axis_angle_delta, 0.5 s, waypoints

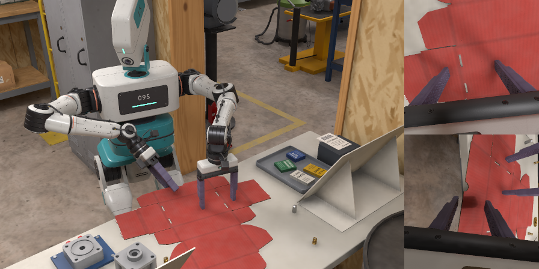R 475 -11 830, 55 44 -71, 79 0 61, 61. L 615 106 835, 1 0 -100, -1 -100 0, 105. Base. Camera 1782 -433 1812, -81 34 -49, 39 92 -2

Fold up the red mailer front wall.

right position: 3.8 -0.2 4.0; rotation: -0.05 1.00 -0.06 13.1
left position: -0.1 -0.4 -1.1; rotation: 0.12 0.99 0.02 0.4; gripper: 10.5
base: 0.0 0.0 0.0
